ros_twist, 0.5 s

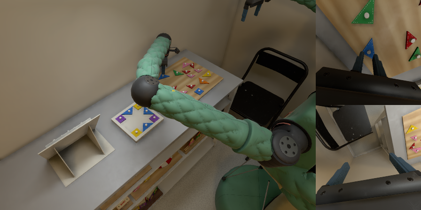R 698 -326 306, 0 0 -100, 0 100 0, 110. L 838 216 56, -1 0 -100, -82 58 1, 24. Camera 5 847 912, 54 -38 -75, -58 -81 -1

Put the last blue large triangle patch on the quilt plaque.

right_twist: {linear: {x: 0.000, y: 0.000, z: 0.000}, angular: {x: 0.00, y: 0.00, z: 0.00}}
right_gripper: {position: 0.110}
left_twist: {linear: {x: 0.000, y: -0.001, z: -0.045}, angular: {x: 0.00, y: 0.00, z: 0.01}}
left_gripper: {position: 0.024}
